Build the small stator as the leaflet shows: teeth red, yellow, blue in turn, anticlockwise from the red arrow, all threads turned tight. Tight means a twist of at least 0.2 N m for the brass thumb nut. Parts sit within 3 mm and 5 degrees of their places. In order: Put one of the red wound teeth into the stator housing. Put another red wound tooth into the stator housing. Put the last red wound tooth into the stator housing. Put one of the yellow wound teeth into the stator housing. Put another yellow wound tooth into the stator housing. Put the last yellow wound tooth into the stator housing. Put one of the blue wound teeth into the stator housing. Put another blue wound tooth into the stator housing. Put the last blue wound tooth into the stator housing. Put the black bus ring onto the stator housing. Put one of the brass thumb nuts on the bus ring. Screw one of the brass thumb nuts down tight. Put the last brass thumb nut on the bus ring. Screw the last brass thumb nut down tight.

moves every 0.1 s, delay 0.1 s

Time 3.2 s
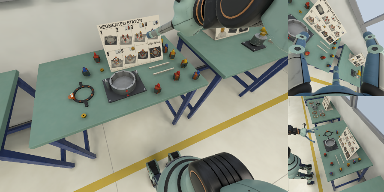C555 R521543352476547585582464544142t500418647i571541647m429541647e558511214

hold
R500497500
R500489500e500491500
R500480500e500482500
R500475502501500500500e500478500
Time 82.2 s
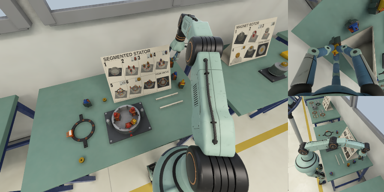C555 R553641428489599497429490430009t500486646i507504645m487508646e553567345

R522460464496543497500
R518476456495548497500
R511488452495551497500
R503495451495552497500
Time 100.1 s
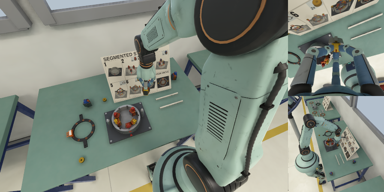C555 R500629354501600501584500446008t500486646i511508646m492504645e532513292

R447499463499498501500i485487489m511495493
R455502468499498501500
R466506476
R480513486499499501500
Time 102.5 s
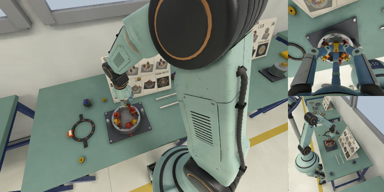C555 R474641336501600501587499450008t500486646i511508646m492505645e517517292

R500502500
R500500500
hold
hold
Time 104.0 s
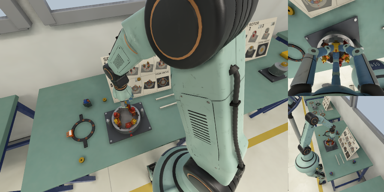C555 R474643336501600500586499449008t500486646i512507646m492505645e516517293

R500503500
R500504500
R501504500
R501504500
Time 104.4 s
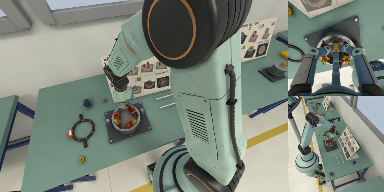C555 R474645336501600500586499449008t500486646i512507646m492505645e516518294

R500505500
R500505500
R500504499t499515492i485484488m508496495
R500504499t499515492
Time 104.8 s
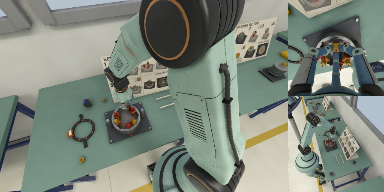C555 R474648336501600500586499449008t500486646i512507646m492505645e515519295

R500504500t499515492
R500505500t499515493i485483488
R500505500t499515493
R500505500t499515492
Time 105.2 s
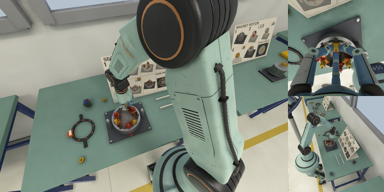C555 R474650336501600500586499449008t500486646i512507646m492505645e513520297

R500504500t499515492
R500504500t499515492
R500504500t499515492
R501505500t499515492
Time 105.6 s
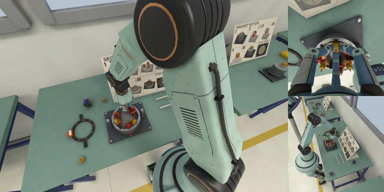C555 R474653336501600500586499449008t500486646i512507646m492505645e512521298

Rt499515492
R500499500t499515492m508496496
Rt499515492
Rt499515492
Rt499515492
Rt499515492
Rt499515492
R500500500t499513493i487486490m507496496
Rt500505497i494494496m503499498
Rt500499500i501500500m499500500
Rt500497500i502501500m497501500
Rt500496500i504502500m496502500
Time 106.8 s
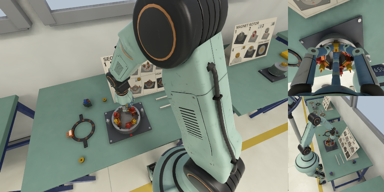C555 R474653336501600500586499449010t500485646i512508647m492505645e512522298

Rt500491500i508504500m490506501
hold
Rt500496500i504502500
hold
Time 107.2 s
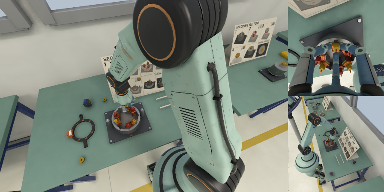C555 R474653336501600500586499449026t500477646i519511647m484509646e512522298

R500496500m498501500
R500489500
R503479501
R507470503499501500500
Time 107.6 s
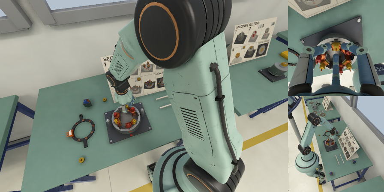C555 R474651336501600500586499449030t500477646i520512647m481511646e513521297

R519474509499504501500
R533485516500507501500
R546494523500509501500
R554499528500510502500
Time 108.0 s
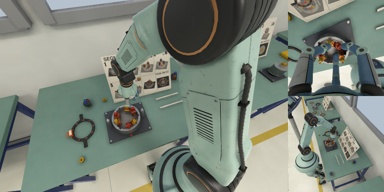C555 R483641341500600499583500444030t500477646i520512647m480511646e522516293

R557500530500511502500
R558500531500512501500
R557500532500512501500
R557500533500511501500
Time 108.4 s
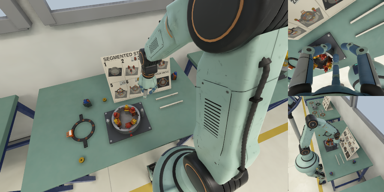C555 R507640353496600499573502431030t500477646i520512647m480511646e532515297

R557500534500511501500
R556501535500512501500
R555501537499512501500
R553500538499511502500
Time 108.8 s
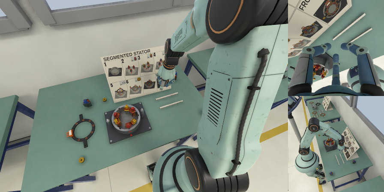C555 R531640368493600499559504420030t500477646i520512647m480511646e541518305

R551500540500511502500
R549501544500512501500
R542503549499512501500
R534505553499511501500
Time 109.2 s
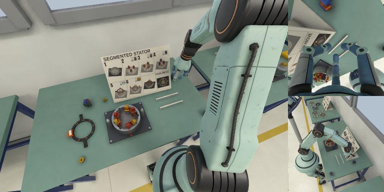C555 R556641388489599499542504409030t500477646i520512647m480511646e554529320

R515512551499510501500
R495520545500509501500
R486519531501506501500
R488513516501503500500
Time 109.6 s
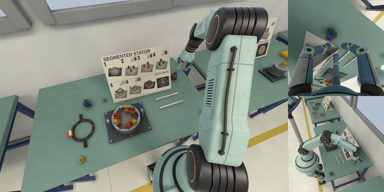C555 R561646407486599499530503405030t500477646i520512647m480511646e557542332

R493506505501502500500
R497502501
hold
hold
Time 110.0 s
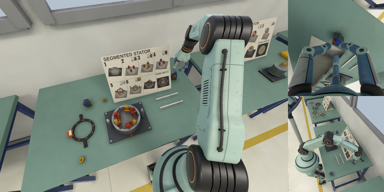C555 R558649411486599500526503404030t500477646i520512647m480511646e556547335

hold
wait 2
R500503500
R500506500
R500510500
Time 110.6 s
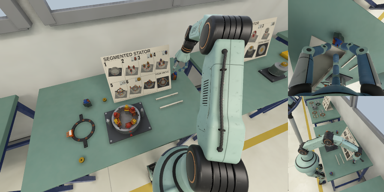C555 R558650411486599500526504404030t500477646i520512647m480511646e556547335

R500513500
R500515500
R500514500500499500500
R500510500
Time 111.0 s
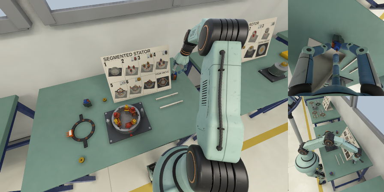C555 R558656411486599500527504404030t500477646i520512647m480511646e556549336

R500507500500500500500
hold
hold
hold
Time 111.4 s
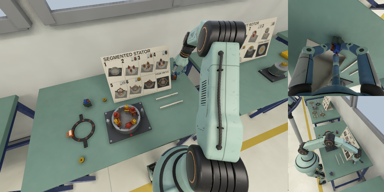C555 R558658411486599500527503404030t500477646i520512647m480511646e556551337

Rt500504500i496497500m504498500
hold
Rt500504500i496497500m504498500
Rt500504500i495497500m504498500
Rt500504500i495497500m504498500
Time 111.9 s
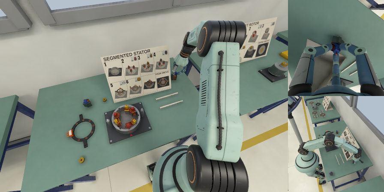C555 R558658411486599500527504404022t500481646i517510647m483510646e556551337

Rt500504500i495497500m504498500
Rt500504500i500500499m504497500
Rt500504500m500500499
Rt500504500m500500499
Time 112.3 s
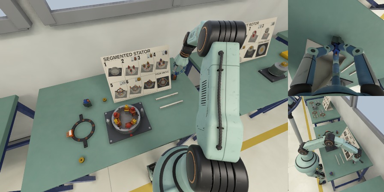C555 R558658411486599500527504404016t500485646i515508648m486508647e556551337

Rt500504500
Rt500505500
Rt500503498i493497497m506497497
Rt500507496i487493494m512494494
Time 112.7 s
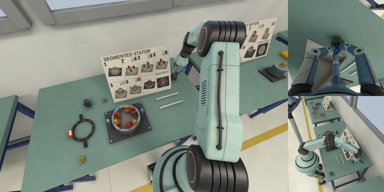C555 R558658411486599500527504404014t500489647i516509647m485508646e556551337

Rt500508495i485491492m514492493
R502497499500499500500t500508495i486493492
R506492497500497500500t500508495m513494493
R513479487500492499500t500509495i485494492m514494492
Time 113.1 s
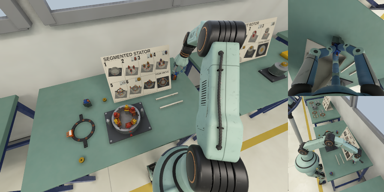C555 R558658411486599500528503404009t500491645i514506646m487506646e556551337

R522463472501485498500m515494492
R512450458501479498500m516494491
R489445447501475498500
R467453445501473498500i484495492
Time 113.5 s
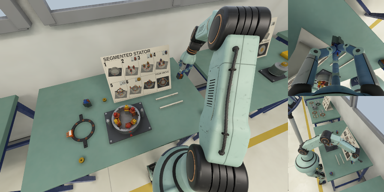C555 R565644400488599499547504412008t500492645i513506645m487506646e557537327

R454468451500472498500
R448483457499472498500
R445493460499472498500
R443498463499472499500
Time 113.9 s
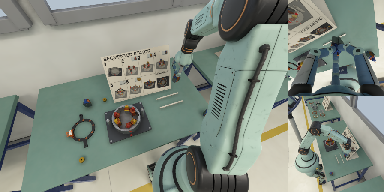C555 R547629379493600497579504438008t500492645i513506645m488506645e547519307

R441499464498472499500
R440499465498472500500
R439499466498471500500m516495491
R439499467498471500500
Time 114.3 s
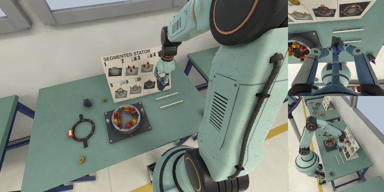C555 R522629363497600494597501476008t500492645i513506645m488506645e538514297

R439499469498472500500
R438500470498473501500
R438500470497473501500
R438499470497472501500
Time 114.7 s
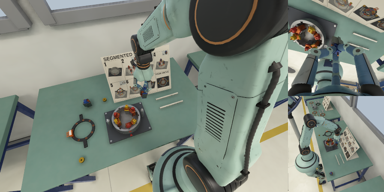C555 R496629349502600491598500518008t500492645i513506645m488506645e529513293

R440499472497473501500
R448502475497477501500
R459507481497483501500t500507496i483495492m517495491
R475514489498490501500
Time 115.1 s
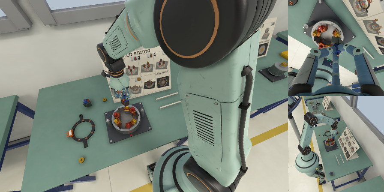C555 R470629335506599489582502557008t500492645i513506646m488506645e516517292

R488521496499495501500
R496521499i483495491
R499515500
R500508500t500506497
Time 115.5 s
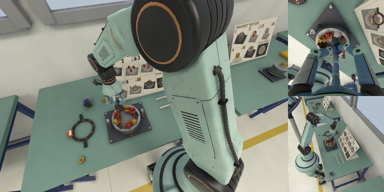C555 R465637333506599488578503563008t500493645i513506646m488506645e512520295

hold
Ri482495491
hold
hold
Rm518495490
